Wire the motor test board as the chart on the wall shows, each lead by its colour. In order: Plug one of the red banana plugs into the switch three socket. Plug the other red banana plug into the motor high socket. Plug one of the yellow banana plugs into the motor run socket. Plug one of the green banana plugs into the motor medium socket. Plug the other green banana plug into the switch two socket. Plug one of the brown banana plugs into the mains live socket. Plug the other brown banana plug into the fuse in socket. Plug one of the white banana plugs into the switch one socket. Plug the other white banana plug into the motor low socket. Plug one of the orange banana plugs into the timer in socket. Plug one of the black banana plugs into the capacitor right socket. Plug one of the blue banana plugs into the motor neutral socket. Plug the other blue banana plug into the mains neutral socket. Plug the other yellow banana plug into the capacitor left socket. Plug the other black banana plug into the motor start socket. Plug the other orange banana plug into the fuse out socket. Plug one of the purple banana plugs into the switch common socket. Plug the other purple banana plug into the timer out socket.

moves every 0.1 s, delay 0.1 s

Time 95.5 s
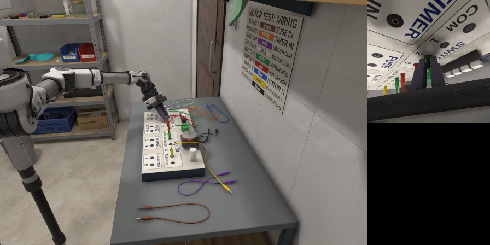C530 R479646512550580468554500584010e382578475

R500500500500500500510
hold
hold
hold
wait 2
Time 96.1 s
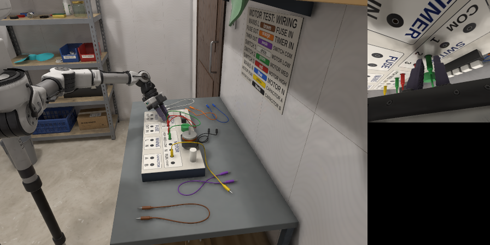C530 R479646512550580468554500584020e382578475

R499497501
R496493502
R491485505
R485477509e493486501
R480469512e491481501
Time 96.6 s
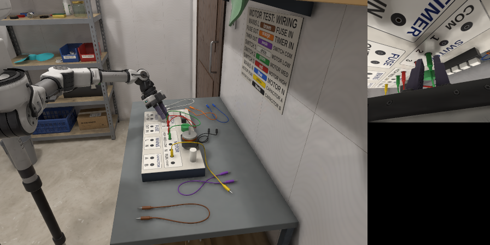C530 R478643513550580468554500584020e381577475

R477463513500500501500e489479499
R478461506499500504500e490475498
R482464495499499508500
R489471478499498512520
